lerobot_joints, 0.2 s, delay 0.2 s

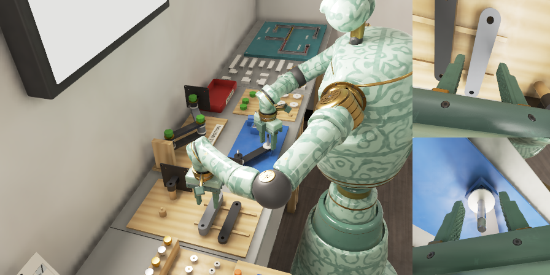R joints 56 13 -76 111 102 -133 76, 339 -5 54, -1 0 -100, -86 50 1, 51. L joints 63 74 -70 108 107 -97 -23, 415 399 90, 0 0 -100, 100 7 0, 48. Torso joints 333. Base. Camera -27 1202 1018, 38 -71 -59, -91 -41 -8
{"right_j1.pos": 55.7, "right_j2.pos": 13.4, "right_j3.pos": -75.7, "right_j4.pos": 110.5, "right_j5.pos": 101.9, "right_j6.pos": -132.9, "right_j7.pos": 76.1, "right_grip.pos": 46, "left_j1.pos": 63.3, "left_j2.pos": 73.8, "left_j3.pos": -69.9, "left_j4.pos": 108.2, "left_j5.pos": 107.2, "left_j6.pos": -97.1, "left_j7.pos": -23.1, "left_grip.pos": 43, "t1.pos": 332.9, "forward.pos": 0.0, "left.pos": 0.0, "turn_left.pos": 0.0}

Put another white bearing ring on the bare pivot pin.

{"right_j1.pos": 58.7, "right_j2.pos": 21.2, "right_j3.pos": -74.2, "right_j4.pos": 118.9, "right_j5.pos": 108.8, "right_j6.pos": -134.8, "right_j7.pos": 74.0, "right_grip.pos": 46, "left_j1.pos": 63.3, "left_j2.pos": 73.8, "left_j3.pos": -69.9, "left_j4.pos": 108.3, "left_j5.pos": 107.3, "left_j6.pos": -97.2, "left_j7.pos": -22.9, "left_grip.pos": 43, "t1.pos": 332.9, "forward.pos": 0.1, "left.pos": 0.0, "turn_left.pos": 0.0}
